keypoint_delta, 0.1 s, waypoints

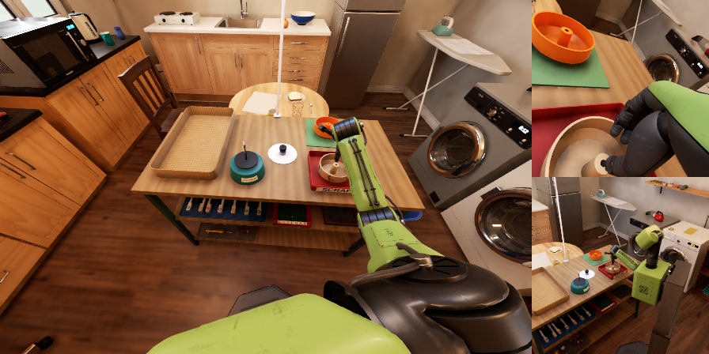R 312 533 526, 0 100 1, 75 0 66, 23, tips 14 25 124, 24 64 125, 6 64 126, -10 43 56. Base. Head -15 52. Camera 632, 0 79 62, 100 0 0

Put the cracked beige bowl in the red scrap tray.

R529485533485499483514499516t500488500i500514500m500516499r500498505 B500500500 E500499
